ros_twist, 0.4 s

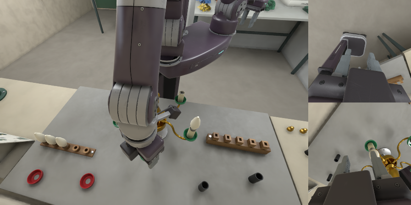R 309 -479 280, -1 0 -100, -99 -12 1, 53. L 73 411 330, 0 0 -100, 100 -5 0, 42. Base. Camera 445 -539 670, -52 38 -76, 61 79 -3

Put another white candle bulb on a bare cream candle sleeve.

right_twist: {linear: {x: 0.006, y: -0.003, z: -0.005}, angular: {x: 0.00, y: 0.01, z: 0.15}}
right_gripper: {position: 0.053}
left_twist: {linear: {x: 0.001, y: -0.001, z: 0.000}, angular: {x: 0.00, y: 0.00, z: 0.00}}
left_gripper: {position: 0.042}
cmd_vel: {linear: {x: 0.000, y: 0.000}, angular: {z: 0.000}}
